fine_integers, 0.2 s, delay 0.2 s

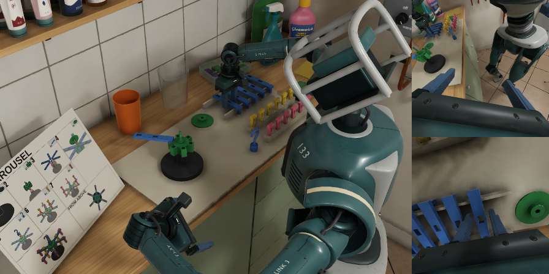R 409 -547 43, 0 -1 -100, 50 87 -1, 38. L 348 173 185, -37 -71 -59, -65 66 -38, 110. Base. Camera 138 927 1091, 19 -75 -63, -97 -24 0
40911,-54660,4253,8038,30345,-130,3777,34791,17336,18457,6942,-22464,8424,11000,0,0,0

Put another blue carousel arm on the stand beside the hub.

40880,-54568,4251,7984,30363,-134,188,34788,17346,18456,6942,-22463,8426,11000,2,4,1
